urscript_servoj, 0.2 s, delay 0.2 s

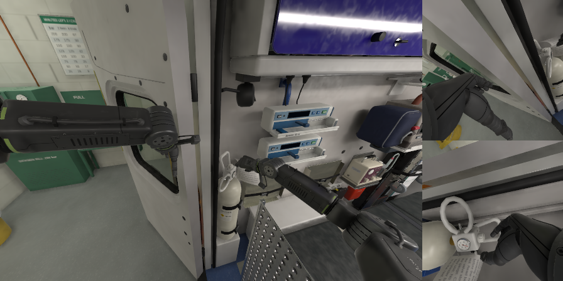R joints 41 55 -41 87 65 -31 -42, 655 -326 1090, 60 -18 -78, 58 77 27, 22, tips 13 15 105, 13 63 105, 5 37 62, -9 34 55, -18 33 50. L joints 126 17 -112 99 85 -68 83, 538 -2 1274, 0 0 -100, -100 0 0, 81, tips 13 10 103, 18 -89 104, 3 -90 105, -11 -90 102, -24 -88 86. Torso joints 874. Camera 143 -25 1571, 85 -22 -48, -26 -97 0
servoj([0.7122, 0.9539, -0.7126, 1.5232, 1.1413, -0.5422, -0.7264]) # right
rq_move(185) # right
set_thumb([0.013, 0.015, 0.105]) # right
set_index([0.013, 0.063, 0.105]) # right
set_middle([0.005, 0.037, 0.062]) # right
set_ring([-0.009, 0.034, 0.055]) # right
set_little([-0.018, 0.033, 0.050]) # right
servoj([2.1973, 0.3028, -1.9527, 1.7247, 1.4868, -1.1919, 1.4414]) # left
rq_move(0) # left
set_thumb([0.013, 0.010, 0.103]) # left
set_index([0.018, -0.089, 0.104]) # left
set_middle([0.003, -0.090, 0.105]) # left
set_ring([-0.011, -0.090, 0.102]) # left
set_little([-0.024, -0.088, 0.086]) # left
set_torso([0.874])

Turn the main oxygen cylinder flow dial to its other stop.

servoj([0.8039, 0.8139, -0.7562, 1.2698, 1.4759, -0.4774, -1.3069]) # right
rq_move(183) # right
set_thumb([0.012, 0.015, 0.105]) # right
set_index([0.013, 0.063, 0.106]) # right
set_middle([0.005, 0.036, 0.062]) # right
set_ring([-0.009, 0.033, 0.055]) # right
set_little([-0.017, 0.033, 0.050]) # right
servoj([2.1986, 0.3023, -1.9516, 1.7268, 1.4879, -1.1931, 1.4432]) # left
